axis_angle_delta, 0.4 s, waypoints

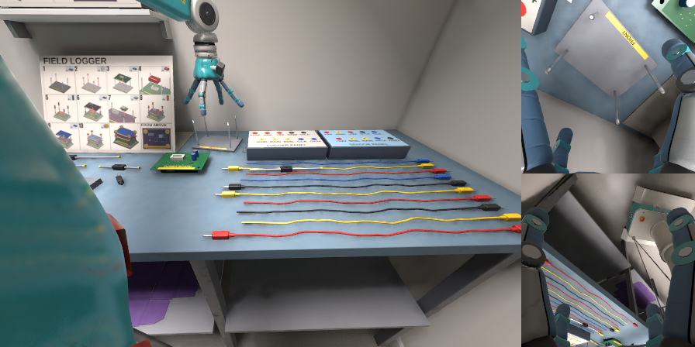R 471 -304 198, -4 18 -98, -83 54 13, 126, tips 0 -73 123, 72 0 123, 0 72 123, -72 0 123. L 432 580 133, -1 1 -100, -82 -57 0, 122, tips 0 68 123, 93 0 112, 0 -67 124, -93 0 112. Base. Head 46 34. Camera 138 63 268, 58 59 -57, 72 -70 0

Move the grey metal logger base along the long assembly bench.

right position: 0.0 0.0 0.0; rotation: -0.03 -0.28 0.96 0.5
left position: 0.1 0.0 -0.7; rotation: 0.75 -0.60 0.29 0.2; gripper: 12.4; thumb: 0.0 0.0 0.0; index: 0.1 0.0 -0.1; middle: 0.0 0.0 0.0; ring: -0.1 0.0 -0.1
base: 0.0 0.0 0.0
head: -0.2 0.0
